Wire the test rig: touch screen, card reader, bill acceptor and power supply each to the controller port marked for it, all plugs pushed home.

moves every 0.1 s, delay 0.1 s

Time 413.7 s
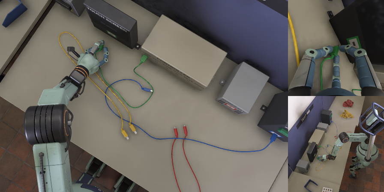C584 R453791334540546579588456482019t500483647i516509647m485510646e438684250

Rt500505500i496498500m503497500
Rt500505500i495497500m503497500
Rt500501500i499499500m500499500
Rt500505497i493496496m506496496
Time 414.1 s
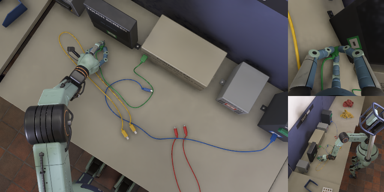C584 R453791334540546579588456482013t500487647i513507647m487509647e438684250

Rt500510495i487493492m512492493
Rt500513493i484491490m516490490
R500499500
R500495500
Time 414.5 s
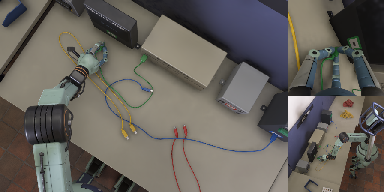C584 R453791334540546579588456482009t500488646i510506646m488508646e438684250

R500490500
R500484500i487492492m514491492
R500481500
R500487500
